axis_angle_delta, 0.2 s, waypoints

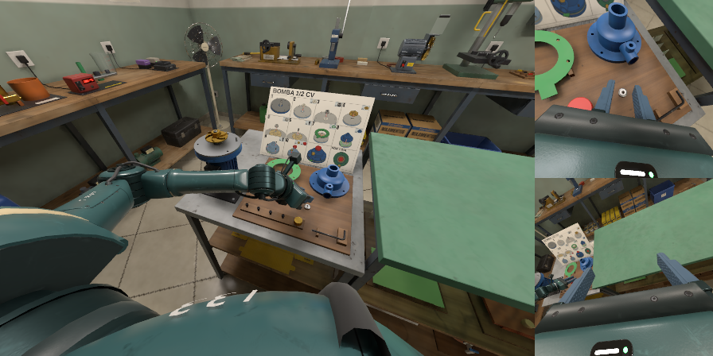R 214 -502 483, 86 4 -50, -4 -99 -14, 110. L 504 49 79, 59 -46 -67, -61 -79 0, 32. Base. Head 20 42. Camera 107 29 497, 69 26 -68, 35 -94 0

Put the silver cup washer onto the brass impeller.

right position: 0.0 0.0 0.0
left position: 0.0 -0.8 -0.9; rotation: 0.03 -0.44 0.90 0.4
base: 0.0 0.0 0.0
head: -0.1 0.0
